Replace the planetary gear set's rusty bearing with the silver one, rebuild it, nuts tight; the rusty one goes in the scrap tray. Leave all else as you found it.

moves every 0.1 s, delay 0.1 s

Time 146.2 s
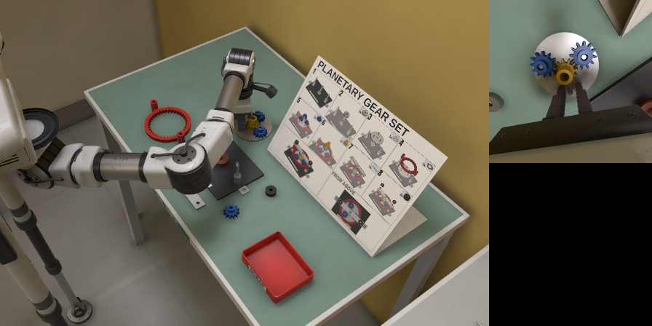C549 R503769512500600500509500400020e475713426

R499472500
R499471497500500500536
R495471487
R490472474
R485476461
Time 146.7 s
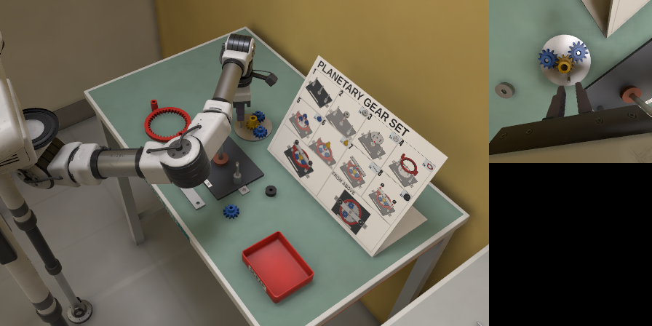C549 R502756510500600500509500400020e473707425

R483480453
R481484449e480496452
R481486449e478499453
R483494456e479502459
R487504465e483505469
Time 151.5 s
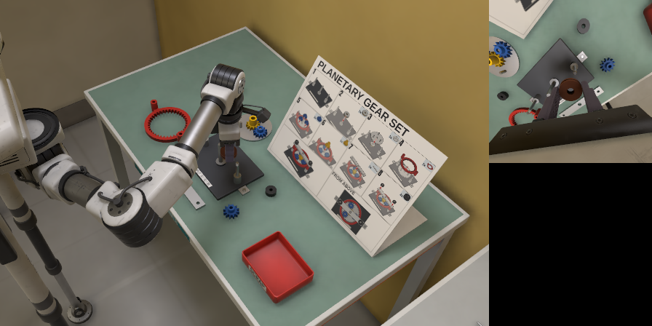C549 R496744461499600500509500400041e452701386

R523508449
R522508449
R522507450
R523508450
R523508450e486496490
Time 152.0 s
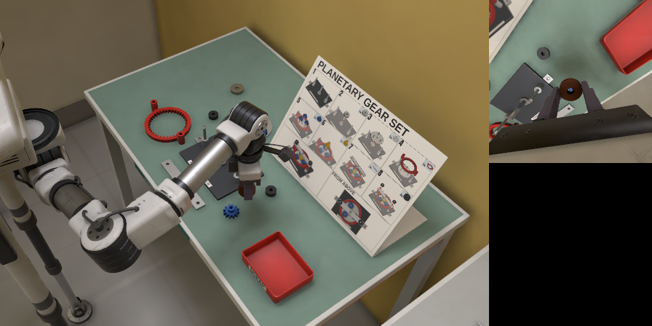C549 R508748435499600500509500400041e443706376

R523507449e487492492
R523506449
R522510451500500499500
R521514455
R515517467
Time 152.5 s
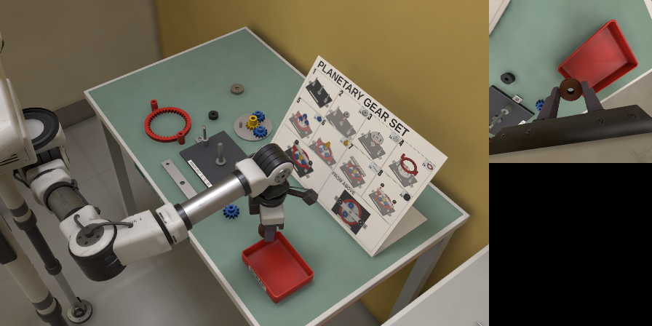C549 R519753409499600500509500400041e438707372

R509518481
R504512492
hold
R500500500
hold
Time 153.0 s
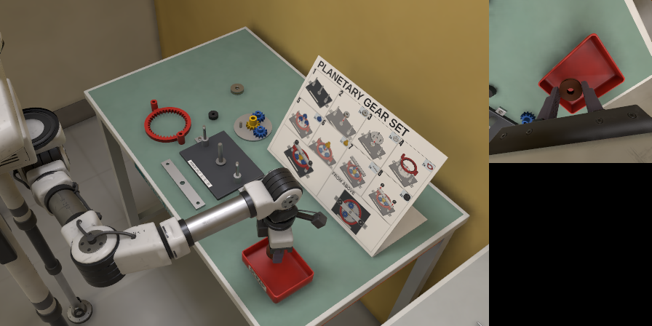C549 R522759401500600500509500400041e438710371

R500501500
R500505500
R500511499
R500516498
R500518498
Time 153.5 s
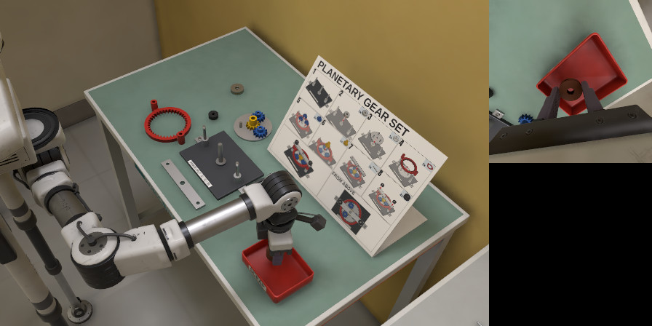C549 R522763401500600500509500400041e438712370

R499517498
R500515498500500500511
R500509498
hold
hold
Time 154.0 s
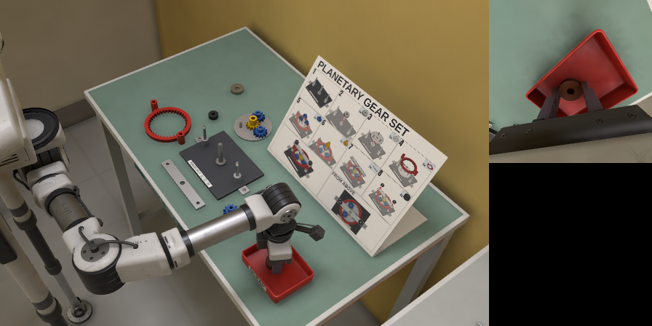C549 R522769400500600500509500400041e438715370

hold
hold
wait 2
R500490501
R499480501
R499472502
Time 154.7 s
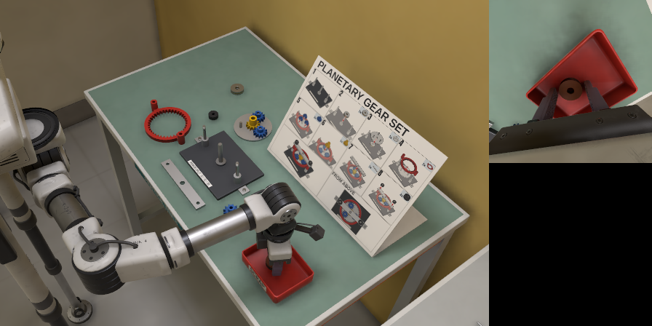C549 R522768400500600500509500400052e438715370

R499472505500500500504
R498477518
R495484533
R493492547
R491498554
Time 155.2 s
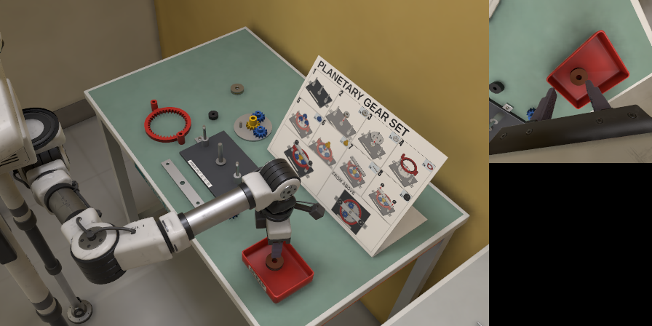C549 R521756407500600500509500400056e439708372

R491501557
R491501558500500500500
R491502559
R491502558
R491502558e523501524
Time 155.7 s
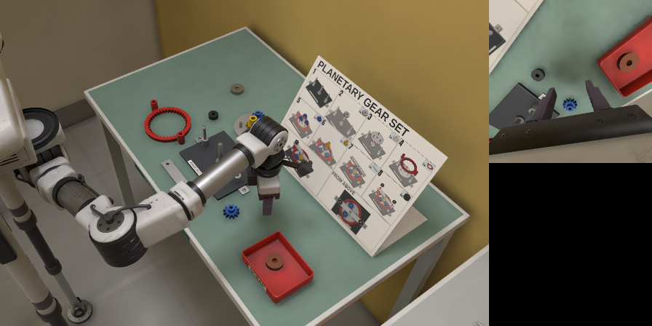C549 R517755436500600500509500400056e448706380

R491501558
R491502558
R491501557
R491501557
R491501558
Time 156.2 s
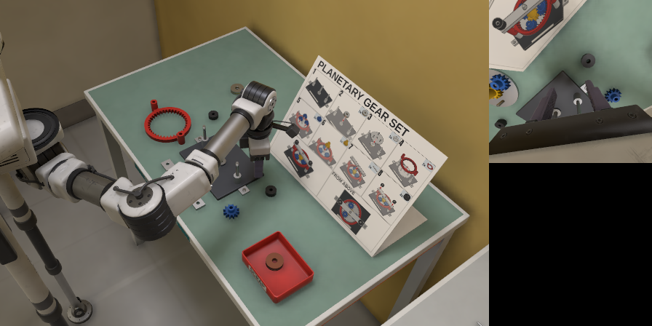C549 R513756466500600500509500400056e459705394

R491502558
R491502558
R491501557
R491501558
R491501558
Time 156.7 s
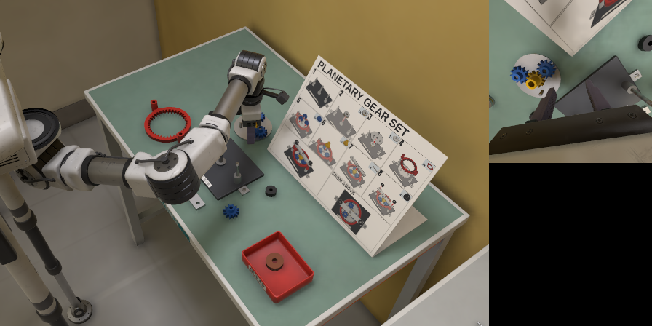C549 R508757499500600500509500400056e471703420

R491501558
R491501557
R491502557
R491502558
R491502558
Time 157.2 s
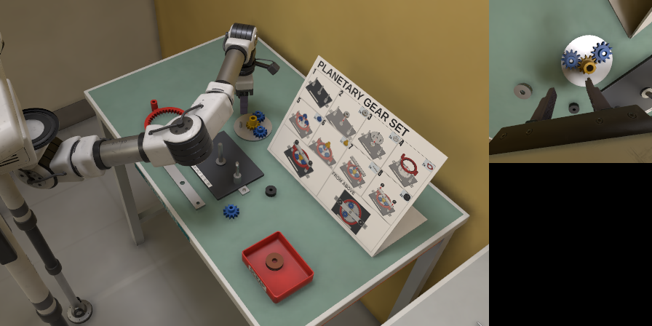C549 R504758526500600499509499400056e474703441

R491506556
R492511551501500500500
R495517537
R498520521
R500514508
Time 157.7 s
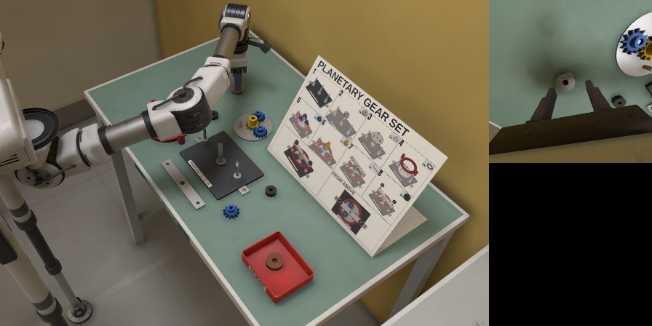C549 R500762552500600500509500400056e472707466

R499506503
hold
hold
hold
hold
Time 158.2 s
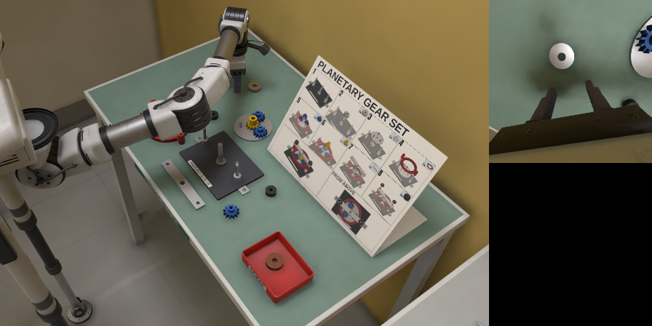C549 R500766554500600500509500400056e472709468

hold
hold
R511498501
R522496503
R532496505
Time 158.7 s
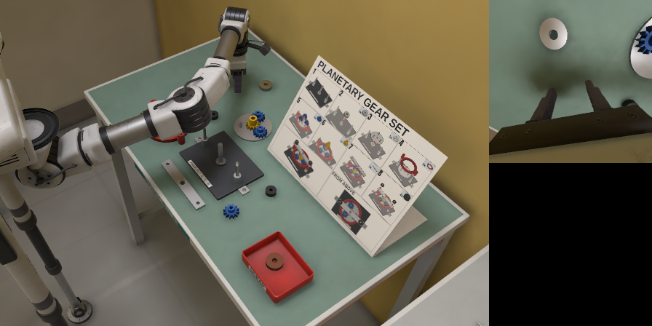C549 R501765554500600500509500400056e472709469

R535497506
R528503504
R516510502
R507515501
R502514501
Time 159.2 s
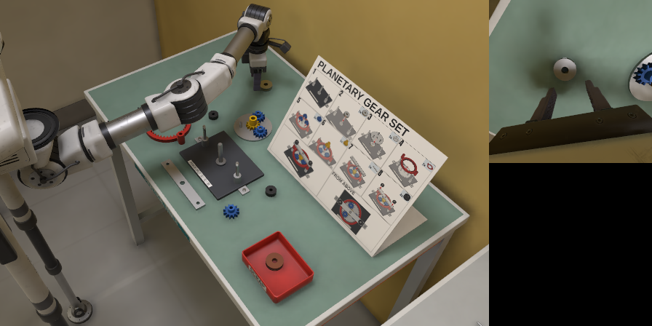C549 R515766556499600500509500400056e469712479

R500509500
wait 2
R500500500500500500460
R500500500500500500460
R500500500500500500460
hold
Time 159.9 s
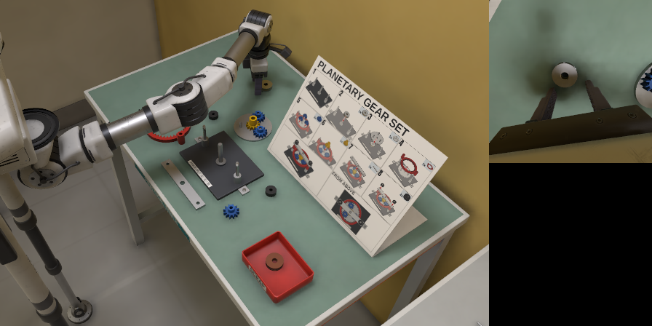C549 R515770556500600500509500400056e470714478

hold
R500500500500500500460
R500500500500500500471
hold
hold
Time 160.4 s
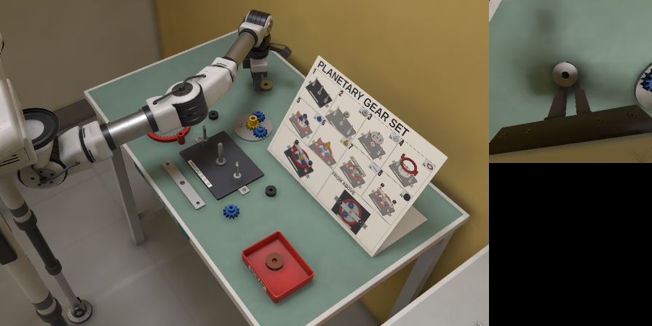C549 R515770556500600500509500400016e470714478

hold
hold
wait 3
R500500500500500500540
R500500500500500500540
R500500500500500500540
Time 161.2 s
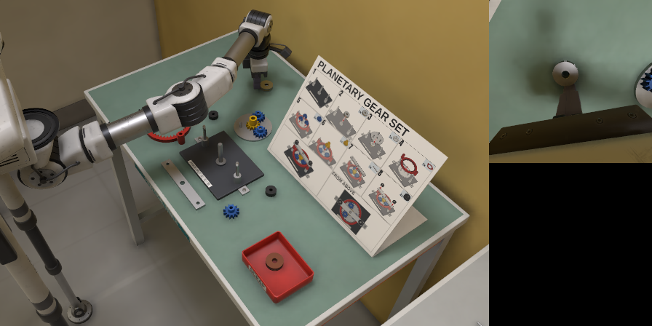C549 R515770556500600500509500400000e470714478

R500500500500500500540
R500500500500500500540
R500500500500500500530
hold
hold
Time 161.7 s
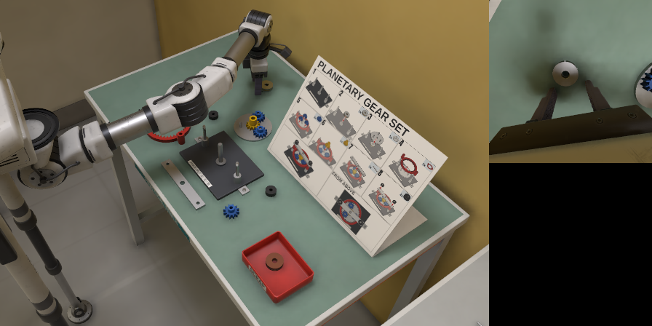C549 R515770556500600500509500400056e470714478

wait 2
R500492500
R501485501
R508484501
R516490502
R520499502
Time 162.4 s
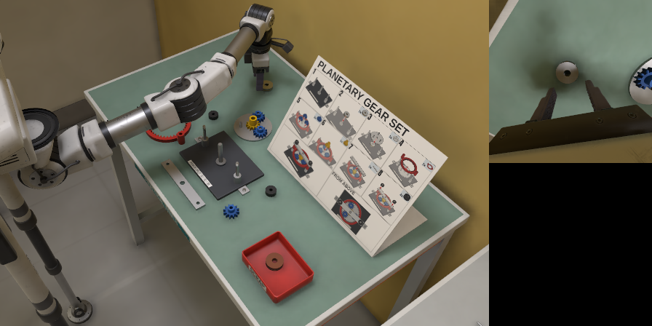C549 R517765556500600500509500400056e469712480

R517504502
R511504501
hold
hold
hold
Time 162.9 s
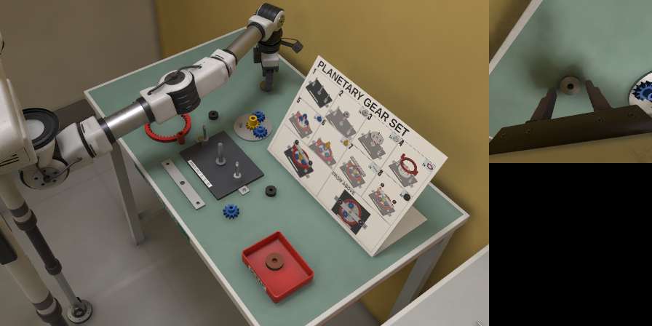C549 R523766557500600500509500400056e464714489

R500505500
R499510500
R499512500
R500510500
hold
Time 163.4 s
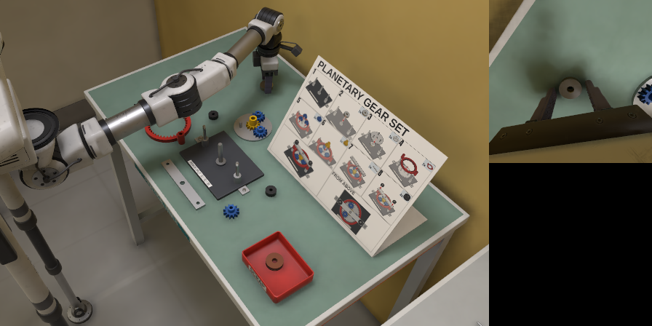C549 R523769557500600500509500400056e465716488

R500502500
hold
R500500500500500500460
R500500500500500500460
R500500500500500500460
hold
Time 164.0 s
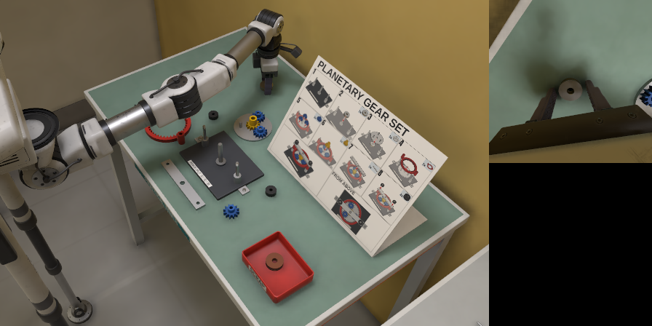C549 R523770557500600500509500400048e466716487

R501500500500500500460
R500500500500500500490
R500500500500500500490
R500500500500500500490
hold
hold
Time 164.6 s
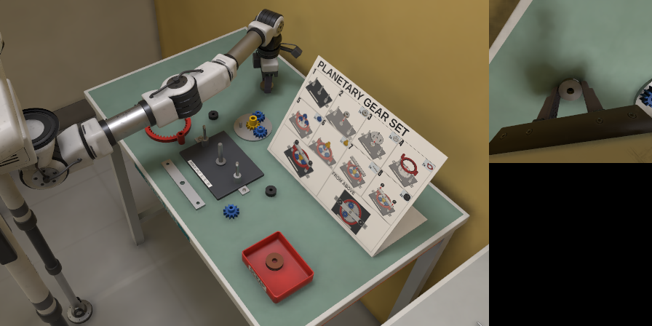C549 R523770557500600500509500400041e465716488

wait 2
R499491498
R497481494
R493475481
R487476468
R482480456
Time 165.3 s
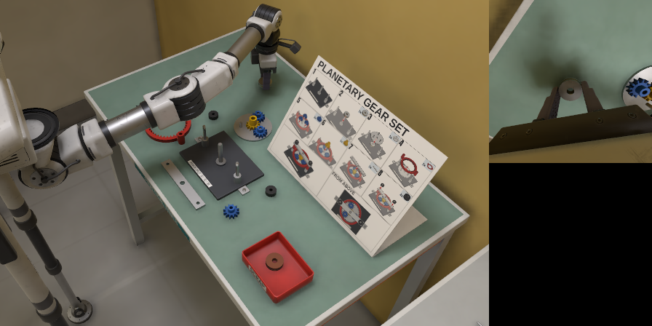C549 R521763552501600500509500400041e468712482

R479483451
R478486449e509488433
R479487449e504490439
R479487449e500490443
R479487449
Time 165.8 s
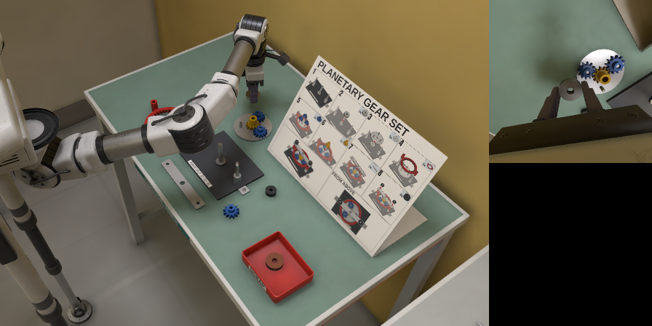C549 R511755528501600500509500400041e475704448

R479486449
R479487449
R478487449
R479487449
R479487449
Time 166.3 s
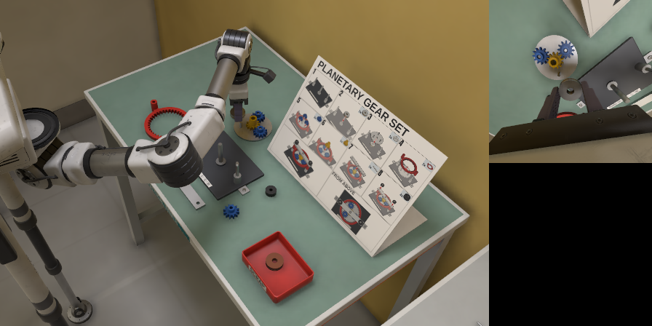C549 R498748499500600501509501400041e468698415

R479488450
R481493454
R484499460499500500500
R489507473
R494511486
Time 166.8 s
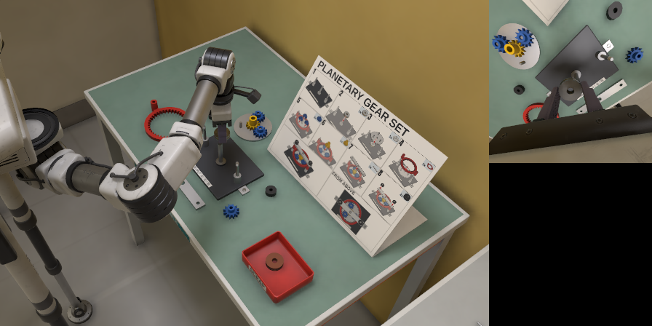C549 R490746478501600500509500400041e457697395

R498509495
hold
hold
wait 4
R501501500
R501503500
